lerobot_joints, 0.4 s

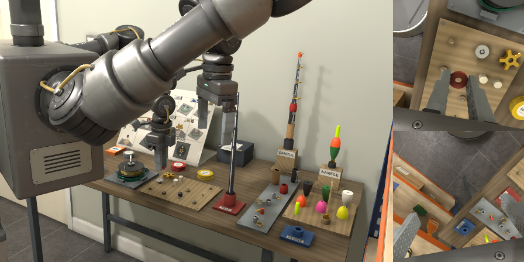R joints 142 43 -112 139 -72 36 -160, 355 -270 314, 0 0 -100, 26 97 0, 110. L joints 101 8 -112 112 -67 2 129, 436 65 88, 1 0 -100, 90 44 1, 23. Torso joints 704. Camera -159 -835 561, 60 73 -31, 78 -62 4
{"right_j1.pos": 142.3, "right_j2.pos": 43.0, "right_j3.pos": -112.0, "right_j4.pos": 139.0, "right_j5.pos": -71.5, "right_j6.pos": 36.0, "right_j7.pos": -160.4, "right_grip.pos": 100, "left_j1.pos": 101.2, "left_j2.pos": 7.9, "left_j3.pos": -111.8, "left_j4.pos": 112.3, "left_j5.pos": -67.1, "left_j6.pos": 2.2, "left_j7.pos": 128.8, "left_grip.pos": 21, "t1.pos": 703.5}

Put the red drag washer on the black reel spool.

{"right_j1.pos": 142.4, "right_j2.pos": 42.9, "right_j3.pos": -111.9, "right_j4.pos": 138.9, "right_j5.pos": -71.6, "right_j6.pos": 36.2, "right_j7.pos": -160.4, "right_grip.pos": 100, "left_j1.pos": 105.2, "left_j2.pos": 21.5, "left_j3.pos": -112.0, "left_j4.pos": 125.8, "left_j5.pos": -68.8, "left_j6.pos": 2.0, "left_j7.pos": 127.9, "left_grip.pos": 0, "t1.pos": 702.6}
